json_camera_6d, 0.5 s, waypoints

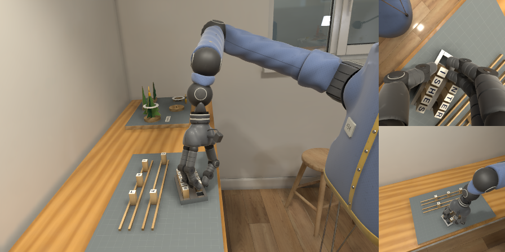R 33 168 852, 1 100 9, -78 6 -62, 18, tips 0 -21 176, 15 19 177, -15 20 178. Base. Camera 543, -6 -93 -37
{"arm": {"position": [0.033, 0.168, 0.852], "rotation": [0.627, 0.061, -0.777, -0.779, 0.060, -0.624], "gripper": 0.018, "thumb": [0.000, -0.021, 0.176], "index": [0.015, 0.019, 0.177], "middle": [-0.015, 0.020, 0.178]}, "base": [0.000, 0.000, 0.000]}

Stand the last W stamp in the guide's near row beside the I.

{"arm": {"position": [0.011, 0.129, 0.846], "rotation": [0.824, -0.022, -0.567, -0.560, 0.130, -0.818], "gripper": 0.023, "thumb": [0.000, -0.023, 0.177], "index": [0.015, 0.022, 0.178], "middle": [-0.015, 0.022, 0.178]}, "base": [0.000, 0.000, 0.000]}
